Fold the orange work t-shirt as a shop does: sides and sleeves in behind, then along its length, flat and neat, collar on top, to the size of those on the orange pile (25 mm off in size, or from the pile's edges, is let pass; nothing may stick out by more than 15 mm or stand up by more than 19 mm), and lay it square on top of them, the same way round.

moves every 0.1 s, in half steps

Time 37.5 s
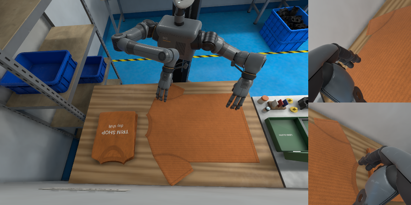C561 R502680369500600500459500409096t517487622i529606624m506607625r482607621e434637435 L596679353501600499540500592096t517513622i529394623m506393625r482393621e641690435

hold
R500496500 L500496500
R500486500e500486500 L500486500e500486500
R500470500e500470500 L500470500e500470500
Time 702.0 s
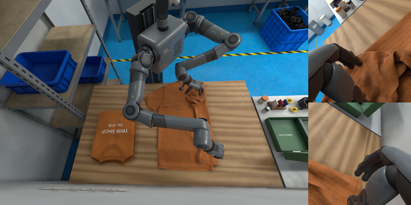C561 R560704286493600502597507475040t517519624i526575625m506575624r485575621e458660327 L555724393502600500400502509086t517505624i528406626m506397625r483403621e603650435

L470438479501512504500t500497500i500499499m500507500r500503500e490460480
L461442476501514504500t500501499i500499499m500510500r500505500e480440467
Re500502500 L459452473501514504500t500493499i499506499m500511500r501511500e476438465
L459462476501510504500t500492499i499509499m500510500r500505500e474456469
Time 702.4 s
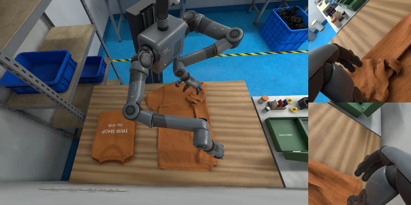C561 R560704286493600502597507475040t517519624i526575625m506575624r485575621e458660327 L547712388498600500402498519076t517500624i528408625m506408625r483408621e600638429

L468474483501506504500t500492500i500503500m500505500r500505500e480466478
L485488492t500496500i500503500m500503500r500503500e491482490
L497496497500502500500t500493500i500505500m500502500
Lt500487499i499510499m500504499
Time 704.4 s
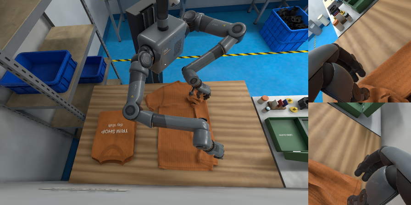C561 R560704286493600502597507475040t517519624i526575625m506575624r485575621e458660327 L566715377499600500400499508022t517472624i525433625m506433625r486434621e604635435

L522536488i500505500m500505500
L512540495500498500500t501492498i500505499m500503499
L503538497t500499500i500502500m500502500
L501538499i500501500m500501500r500501500
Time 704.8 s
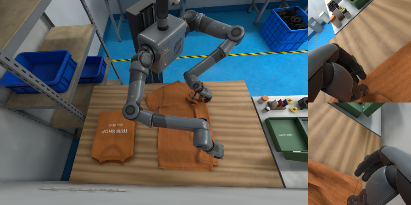C561 R560704286493600502597507475040t517519624i526575625m506575624r485575621e458660327 L570723375499600500400499505009t517465623i525439624m506439624r486439621e603640434

L500534500
L500528500m500501500
L499516501
hold
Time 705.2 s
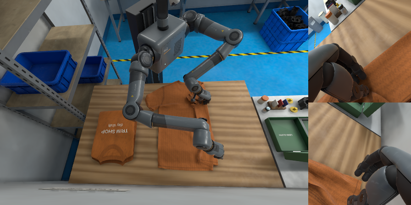C561 R560704286493600502597507475040t517519624i526575625m506575624r485575621e458660327 L570730374499600500400499505011t517467624i525440625m506440625r486440621e602643433

hold
hold
L501500501
L503504500499500499500
L500508500
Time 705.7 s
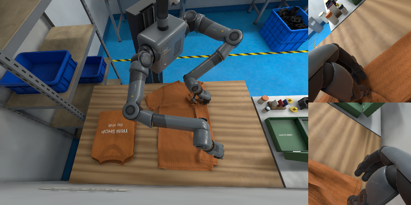C561 R560704286493600502597507475040t517519624i526575625m506575624r485575621e458660327 L570730374500600500400500505011t517467624i525440625m506440625r486440621e602644433

L499508499
L500506500501500499500
L500506500
L499506501
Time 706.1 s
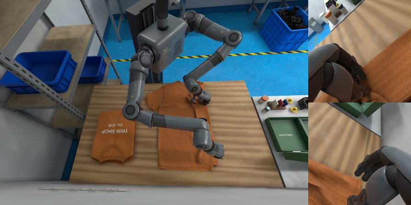C561 R560704286493600502597507475040t517519624i526575625m506575624r485575621e458660327 L570732374501600500400501505010t516467624i525440625m506440624r486440621e602645432

Lt500500499
Lt501502499i500498500m500498500r500498500
L499504501t500504499i500497500m500496500r500497500
L496504501
